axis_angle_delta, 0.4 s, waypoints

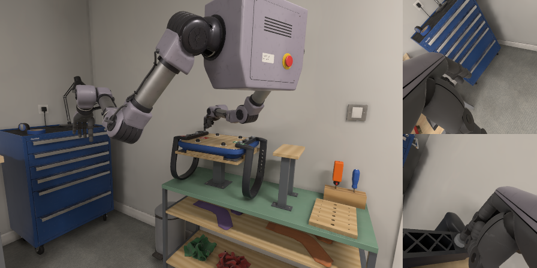R 746 -342 1032, 36 1 -93, 92 -15 36, 0, tips 21 44 80, 20 46 124, 5 43 75, -11 40 66, -27 38 60. L 594 423 1066, 0 0 -100, -100 0 0, 96, tips 15 12 123, 26 -105 124, 5 -106 125, -16 -106 122, -40 -102 103. Base. Camera -519 555 1263, 81 -55 -17, -56 -83 2

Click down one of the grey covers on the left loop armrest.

right position: -0.1 0.1 1.2; rotation: -0.18 0.97 -0.13 1.4; thumb: 0.0 0.0 0.0; index: 0.1 0.8 0.3; middle: 0.0 -0.1 0.1; ring: 0.0 0.0 0.0; little: 0.0 0.0 0.0
left position: -0.1 0.1 0.0; rotation: 0.56 0.82 0.03 0.1; thumb: 0.0 0.0 0.0
base: 0.0 0.0 0.0
